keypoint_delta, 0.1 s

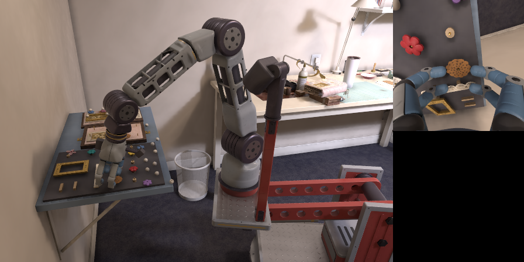R -272 543 756, -25 97 0, -2 -1 -100, 40, tips 19 -28 131, 18 28 131, -18 28 131, -18 -28 131. Base. Camera 1382, 0 44 90, 100 0 0

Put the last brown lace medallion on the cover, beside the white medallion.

R500501500500500495500500504t500502500i500498500m500498500r500502500 B500500500
